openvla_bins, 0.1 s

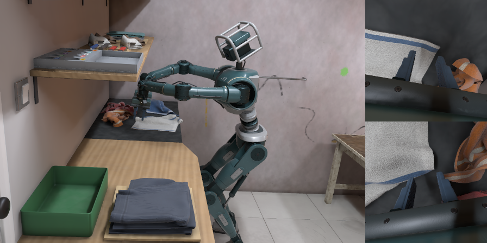R -273 -80 2258, -20 93 30, -98 -17 -12, 40. L -265 -23 2084, -21 90 38, -98 -17 -12, 39. Base. Camera 1516, 6 -95 -31

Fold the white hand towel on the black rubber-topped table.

128 129 124 131 118 125 92 138 129 124 131 115 122 91 128 128 128
